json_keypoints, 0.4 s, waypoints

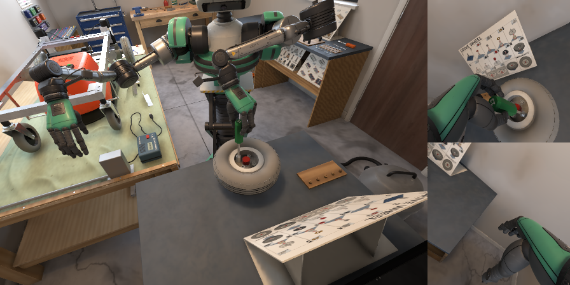R 584 -436 281, 0 0 -100, 89 46 0, 95, tips 15 -8 124, 21 102 126, 4 102 125, -12 103 122, -27 100 104. L 490 61 258, 1 -1 -100, -72 -70 0, 30, tips 15 -25 124, 24 -69 125, 6 -69 125, -10 -40 66, -21 -39 60. Base. Camera 1016 50 690, -72 -11 -69, -8 99 -7
{"right": {"points": [583.6, -436.7, 400.9, 532.7, -462.9, 280.7, 634.9, -409.7, 281.1], "thumb": [15.1, -8.4, 123.9], "index": [20.8, 101.8, 125.5], "middle": [4.1, 101.8, 125.2], "ring": [-12.3, 102.7, 121.6], "little": [-27.5, 100.5, 104.4]}, "left": {"points": [489.0, 61.7, 377.8, 472.2, 43.4, 257.8, 507.9, 78.1, 257.8], "thumb": [15.4, -24.8, 124.4], "index": [23.9, -69.5, 125.0], "middle": [6.5, -69.4, 125.0], "ring": [-9.8, -40.0, 65.9], "little": [-21.3, -39.2, 59.5]}, "base": [0.0, 0.0, 0.000]}

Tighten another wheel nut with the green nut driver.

{"right": {"points": [583.5, -436.2, 401.1, 532.5, -462.5, 280.9, 634.9, -409.2, 281.2], "thumb": [14.8, -9.4, 124.2], "index": [20.9, 102.4, 124.9], "middle": [4.1, 101.6, 125.2], "little": [-27.8, 101.9, 103.6]}, "left": {"points": [488.9, 61.9, 377.8, 473.6, 45.2, 257.8, 506.2, 76.8, 257.8], "thumb": [15.0, -28.4, 124.1], "index": [23.9, -65.5, 125.0], "middle": [6.5, -66.6, 124.9], "little": [-21.0, -39.2, 58.9]}}
